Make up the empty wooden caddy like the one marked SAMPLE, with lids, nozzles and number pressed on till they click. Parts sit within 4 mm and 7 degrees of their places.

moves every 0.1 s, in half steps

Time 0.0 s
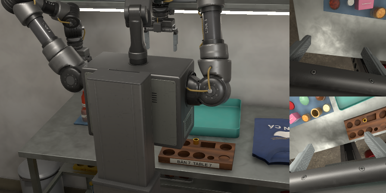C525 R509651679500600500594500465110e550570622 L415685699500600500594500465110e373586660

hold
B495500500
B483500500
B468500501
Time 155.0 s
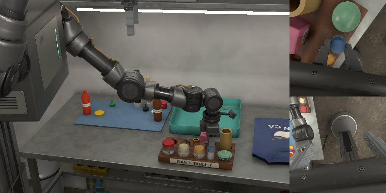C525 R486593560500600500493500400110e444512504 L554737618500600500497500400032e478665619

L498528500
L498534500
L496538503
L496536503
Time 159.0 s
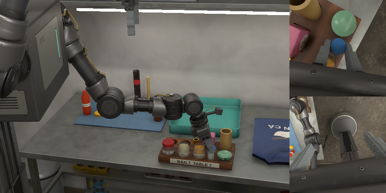C525 R487593560500600500493500400110e444512504 L555737618536593500497501400032e458680617

L498504500499500490500
L498506498500500484500
L498510498500500482500
L498512500500500482500
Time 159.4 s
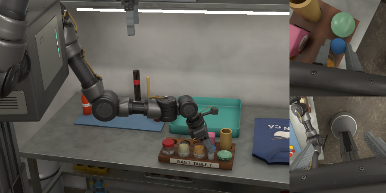C525 R487593560500600500493500400110e444512504 L555737618546589499497500400032e453683616

L500516500500500486500
L500518500501500492500
L500520500500500498500
hold
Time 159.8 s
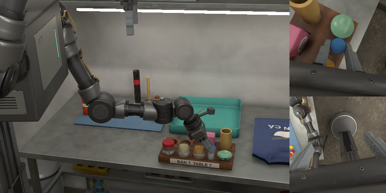C525 R486593560500600500493500400110e444512504 L555737618552585499497501400032e450684616

L498520502
hold
hold
L500508502500500512500
L500498502501500522500
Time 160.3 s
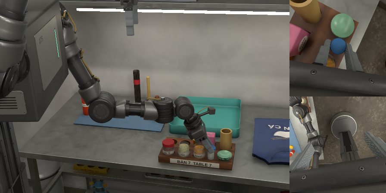C525 R486593560500600500493500400110e444513504 L555737618549587499497500400032e450684616

L504498501500500528500
L504500499500500528500
L502500500501500522500
L496502501502500512500
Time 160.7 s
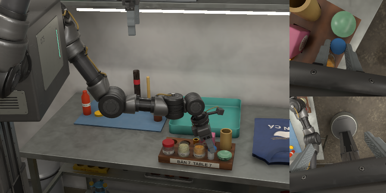C525 R487593560500600500493500400110e444513504 L556737618533594499497500400032e459680617

L496502501501500504500
L494502501
L494500501500500498500
L494500499499500496500
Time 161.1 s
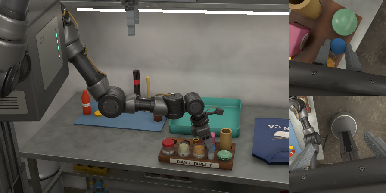C525 R487593560500600500493500400110e444512504 L555738618533594499497500400032e459680618

L496500499499500492500
L500500498500500486500
L500502500500500482500
L500504500500500482500
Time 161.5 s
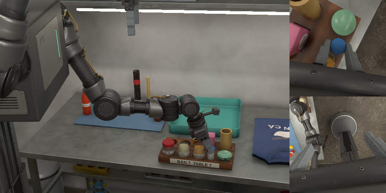C525 R487593560500600500493500400110e444513505 L554738618542591499497500400032e455682617

L500504500500500484500
L502504500500500486500
L502506500500500488500
L504506499501500490500
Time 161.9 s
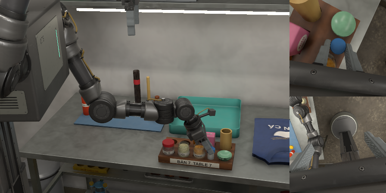C525 R487593560500600500493500400110e444513505 L555739618550587499497500400032e450684616

L502504500
L502504500
L500504500
hold
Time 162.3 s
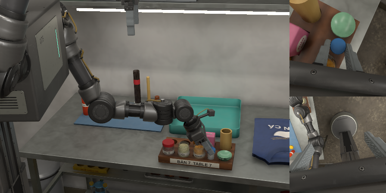C525 R487593560500600500493500400110e444512505 L555739618551586499497501400032e449684616

hold
hold
L500510502
L500514502498500502500
L500520500
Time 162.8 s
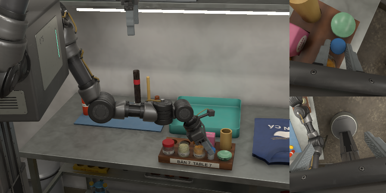C525 R486593560500600500493500400110e444512504 L555739618552586499497500400032e450684616

L502526500
L502528500501500504500
L500530502
hold
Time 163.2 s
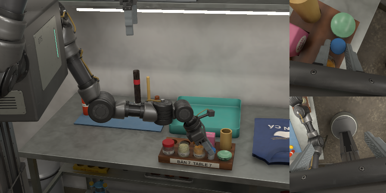C525 R486593560500600500493500400110e444512505 L555740618552585499497500400032e450684616

hold
L500522502
L500516500501500504500
L500510500500500502500
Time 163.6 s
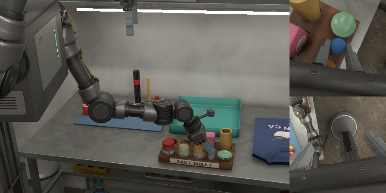C525 R486593560500600500493500400110e444513504 L555740618552585499497500400032e450684616

L500506500
L500504500
hold
hold
L498504500500500502512
